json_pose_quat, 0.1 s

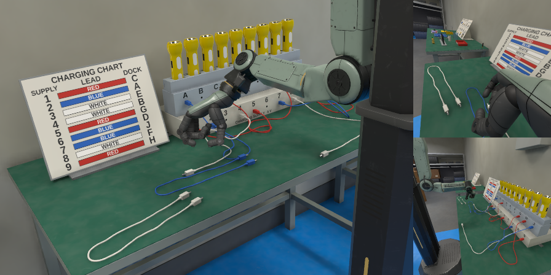R 392 177 106, -29 30 -91, 72 70 0, 17, tips 22 31 129, 23 82 130, 8 53 89, -14 48 79. Base. Camera -523 714 599, 78 -48 -40, -54 -84 -7
{"arm": {"position": [0.392, 0.177, 0.106], "rotation": [0.199, -0.380, -0.899, -0.085], "gripper": 0.017, "thumb": [0.022, 0.031, 0.129], "index": [0.023, 0.082, 0.130], "middle": [0.008, 0.053, 0.089], "ring": [-0.014, 0.048, 0.079]}, "base": [0.000, 0.000, 0.000]}

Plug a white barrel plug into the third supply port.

{"arm": {"rotation": [0.200, -0.380, -0.899, -0.086], "index": [0.022, 0.082, 0.130]}, "base": [0.000, 0.000, 0.086]}
